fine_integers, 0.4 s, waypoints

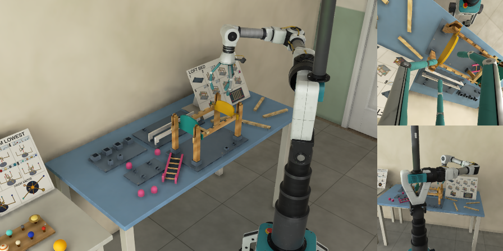R 419 -376 260, 5 11 -99, 50 86 12, 75, tips 0 -15 200, 50 29 199, -50 29 199. Base. Camera 93 1671 1296, 21 -83 -52, -97 -25 0
41947,-37622,26018,8054,30088,1918,7519,0,-1548,19953,5038,2920,19944,-5044,2920,19949,0,0,0

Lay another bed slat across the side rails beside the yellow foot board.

42841,-45742,16850,2761,31024,1467,7509,0,-1563,19958,5049,2916,19936,-5046,2932,19877,0,26,0
